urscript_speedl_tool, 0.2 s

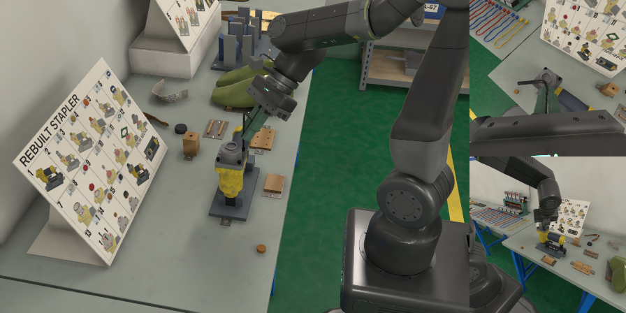R 31 670 920, -53 79 -31, -51 0 86, 3. Base. Camera 1673, 0 62 78, 100 -1 0

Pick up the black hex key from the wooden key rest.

speedl(in_tool([0.002, -0.005, -0.003, -0.40, 0.00, 0.53]), a=5)
rq_move(255)
set_base([0.000, 0.000, 0.00])
